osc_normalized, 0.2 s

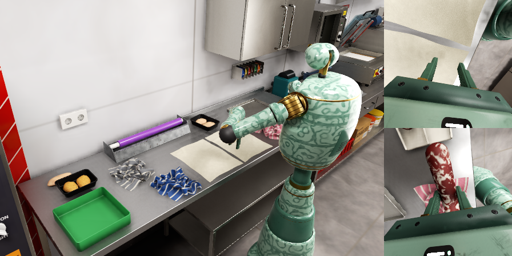R 359 -390 121, -1 0 -100, -100 5 1, 37. L 360 203 102, 0 0 -100, -100 0 0, 49. Base. Camera -657 1504 1105, 64 -60 -48, -67 -74 3

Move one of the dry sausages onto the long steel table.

[0.020, 0.237, 0.004, -0.004, 0.000, 0.006, 0.37, 0.000, 0.000, 0.000, 0.000, 0.000, 0.000, 0.10, 0.000, 0.000, 0.000]
